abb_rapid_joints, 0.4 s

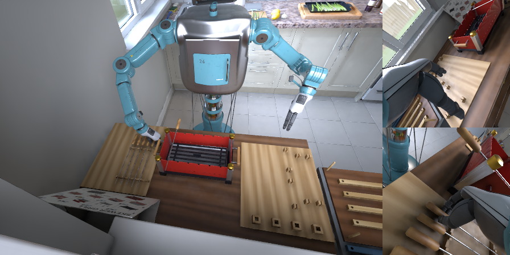R joints 70 48 -98 73 105 -51 -71, 465 -306 32, -2 -26 -97, 7 96 -26, 10, tips 15 34 124, 21 58 125, 4 59 125. L joints -8 50 27 122 68 -81 -13, 382 401 218, 0 0 -100, -91 42 0, 96, tips 15 13 123, 21 -104 125, 4 -106 125. Torso joints 348. Base. Camera 1058 88 921, -63 -16 -76, -16 98 -8
T_ROB_R: MoveAbsJ [70.4,48.1,-97.8,72.9,104.6,-50.7,-71.2], vmax, fine, tool0;
T_ROB_R: g_MoveTo 10.0;
T_ROB_R: Set_thumb [14.9,33.7,124.2];
T_ROB_R: Set_index [20.8,58.0,125.4];
T_ROB_R: Set_middle [4.0,59.4,125.1];
T_ROB_L: MoveAbsJ [-7.6,49.6,26.9,122.0,67.6,-80.6,-13.4], vmax, fine, tool0;
T_ROB_L: g_MoveTo 96.0;
T_ROB_L: Set_thumb [14.8,12.7,122.8];
T_ROB_L: Set_index [21.2,-104.5,124.6];
T_ROB_L: Set_middle [3.6,-106.3,125.3];
Set_torso [348.4];
Set_base [0.0,0.0,0.0];

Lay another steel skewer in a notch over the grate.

T_ROB_R: MoveAbsJ [74.5,50.9,-98.7,78.2,104.1,-52.8,-67.7], vmax, fine, tool0;
T_ROB_R: g_MoveTo 0.0;
T_ROB_R: Set_thumb [17.8,56.9,115.4];
T_ROB_R: Set_index [19.9,43.7,119.6];
T_ROB_R: Set_middle [4.6,51.2,121.4];
T_ROB_L: MoveAbsJ [-7.7,49.4,26.7,121.8,67.4,-80.4,-13.6], vmax, fine, tool0;
T_ROB_L: Set_thumb [14.8,12.9,123.1];
T_ROB_L: Set_index [21.8,-106.4,123.7];
T_ROB_L: Set_middle [4.4,-106.4,124.5];
Set_torso [350.4];
Set_base [0.0,-0.1,0.0];
